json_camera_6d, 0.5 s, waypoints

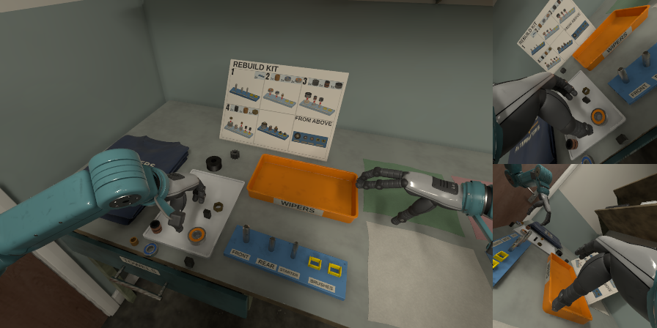R 296 84 520, -49 41 77, -69 -72 -5, 96, tips 15 -12 123, 21 106 124, 4 106 125. L -128 108 528, 0 75 66, -36 61 -70, 69, tips 15 -4 125, 21 -89 125, 4 -89 125. Base. Head 20 41. Camera 546, 0 -75 -66
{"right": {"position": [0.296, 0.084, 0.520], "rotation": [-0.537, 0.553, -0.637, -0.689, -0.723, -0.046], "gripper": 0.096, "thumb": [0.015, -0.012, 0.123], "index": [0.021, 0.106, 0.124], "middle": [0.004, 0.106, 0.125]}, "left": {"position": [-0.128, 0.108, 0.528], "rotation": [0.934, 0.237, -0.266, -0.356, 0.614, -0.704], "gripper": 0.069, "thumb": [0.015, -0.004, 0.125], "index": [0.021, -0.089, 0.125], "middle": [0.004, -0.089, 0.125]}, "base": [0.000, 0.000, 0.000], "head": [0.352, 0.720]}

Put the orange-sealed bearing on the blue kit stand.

{"right": {"position": [0.296, 0.084, 0.520], "rotation": [-0.546, 0.551, -0.631, -0.685, -0.728, -0.043], "gripper": 0.096, "thumb": [0.015, -0.012, 0.123], "index": [0.021, 0.106, 0.124], "middle": [0.004, 0.106, 0.125]}, "left": {"position": [-0.127, 0.123, 0.543], "rotation": [0.866, 0.329, -0.376, -0.499, 0.570, -0.653], "gripper": 0.046, "thumb": [0.016, -0.022, 0.124], "index": [0.021, -0.075, 0.124], "middle": [0.004, -0.079, 0.124]}, "base": [0.000, 0.000, 0.000], "head": [0.352, 0.720]}
